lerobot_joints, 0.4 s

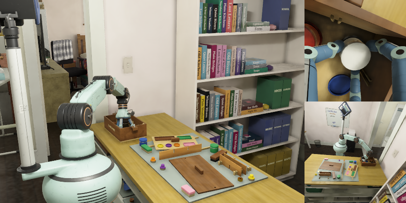R joints 37 71 42 -4 83 -119, 450 -390 842, -36 12 -93, 14 99 7, 42, tips 0 -29 146, 25 14 146, -26 15 146. Torso joints 304. Base. Camera -1311 254 1586, 87 -42 -28, -43 -90 -1
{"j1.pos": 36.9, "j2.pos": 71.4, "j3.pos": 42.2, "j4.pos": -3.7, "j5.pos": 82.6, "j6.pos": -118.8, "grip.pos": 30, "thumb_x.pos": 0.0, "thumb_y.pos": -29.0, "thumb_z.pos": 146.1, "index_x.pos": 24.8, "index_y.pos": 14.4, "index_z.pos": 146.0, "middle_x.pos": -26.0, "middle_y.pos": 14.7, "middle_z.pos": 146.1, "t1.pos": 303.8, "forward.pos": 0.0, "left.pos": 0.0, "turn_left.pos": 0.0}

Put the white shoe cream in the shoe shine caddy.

{"j1.pos": 36.9, "j2.pos": 71.7, "j3.pos": 41.8, "j4.pos": -3.7, "j5.pos": 82.7, "j6.pos": -118.9, "grip.pos": 19, "thumb_x.pos": 0.0, "thumb_y.pos": -22.5, "thumb_z.pos": 144.1, "index_x.pos": 16.9, "index_y.pos": 9.9, "index_z.pos": 143.5, "middle_x.pos": -18.0, "middle_y.pos": 10.3, "middle_z.pos": 143.1, "t1.pos": 303.8, "forward.pos": -0.3, "left.pos": 0.0, "turn_left.pos": 0.0}
